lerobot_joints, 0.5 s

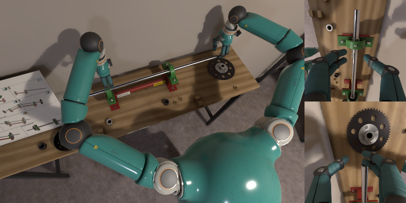R joints 139 76 -97 83 -69 93 35, 577 -294 109, 0 1 -100, -100 1 0, 31, tips 0 -24 145, 12 24 146, -12 24 147. L joints 139 80 -84 81 -71 106 33, 552 321 181, 0 0 -100, 100 0 0, 40, tips 0 29 145, 12 -28 147, -12 -28 147. Torso joints 332. Base. Camera 101 279 841, 39 -16 -91, -35 -94 1
{"right_j1.pos": 139.1, "right_j2.pos": 76.2, "right_j3.pos": -96.6, "right_j4.pos": 82.7, "right_j5.pos": -68.6, "right_j6.pos": 92.5, "right_j7.pos": 34.6, "right_grip.pos": 25, "right_thumb_x.pos": 0.0, "right_thumb_y.pos": -24.4, "right_thumb_z.pos": 145.0, "right_index_x.pos": 11.5, "right_index_y.pos": 24.0, "right_index_z.pos": 146.4, "right_middle_x.pos": -11.5, "right_middle_y.pos": 24.0, "right_middle_z.pos": 146.7, "left_j1.pos": 139.1, "left_j2.pos": 79.8, "left_j3.pos": -84.2, "left_j4.pos": 80.6, "left_j5.pos": -70.7, "left_j6.pos": 106.3, "left_j7.pos": 33.1, "left_grip.pos": 32, "left_thumb_x.pos": 0.0, "left_thumb_y.pos": 28.9, "left_thumb_z.pos": 145.2, "left_index_x.pos": 11.5, "left_index_y.pos": -27.8, "left_index_z.pos": 146.6, "left_middle_x.pos": -11.5, "left_middle_y.pos": -28.1, "left_middle_z.pos": 146.8, "t1.pos": 332.1, "forward.pos": 0.0, "left.pos": 0.0, "turn_left.pos": 0.0}

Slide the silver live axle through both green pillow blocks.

{"right_j1.pos": 139.2, "right_j2.pos": 75.6, "right_j3.pos": -96.3, "right_j4.pos": 82.9, "right_j5.pos": -68.2, "right_j6.pos": 92.3, "right_j7.pos": 35.6, "right_grip.pos": 25, "right_thumb_x.pos": 0.0, "right_thumb_y.pos": -24.3, "right_thumb_z.pos": 145.1, "right_index_x.pos": 11.5, "right_index_y.pos": 23.6, "right_index_z.pos": 146.4, "right_middle_x.pos": -11.5, "right_middle_y.pos": 24.5, "right_middle_z.pos": 147.1, "left_j1.pos": 139.1, "left_j2.pos": 79.9, "left_j3.pos": -84.2, "left_j4.pos": 80.6, "left_j5.pos": -70.7, "left_j6.pos": 106.2, "left_j7.pos": 33.1, "left_grip.pos": 32, "left_thumb_x.pos": 0.0, "left_thumb_y.pos": 29.0, "left_thumb_z.pos": 145.2, "left_index_x.pos": 11.5, "left_index_y.pos": -27.9, "left_index_z.pos": 146.5, "left_middle_x.pos": -11.5, "left_middle_y.pos": -28.2, "left_middle_z.pos": 146.7, "t1.pos": 332.1, "forward.pos": 0.0, "left.pos": -0.1, "turn_left.pos": 0.0}
